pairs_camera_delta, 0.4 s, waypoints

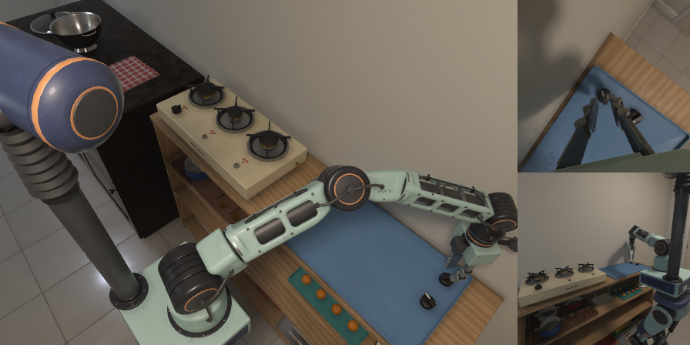R 541 269 970, 8 65 75, 5 75 -66, 27. Base. Camera 980, 1 -65 -76

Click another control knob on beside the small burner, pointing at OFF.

position x=+3 y=+23 z=+26 rotation rx=-0.2 ry=+1.3 rz=+0.2 | base forward=+0 left=+0 turn_left=+0.0
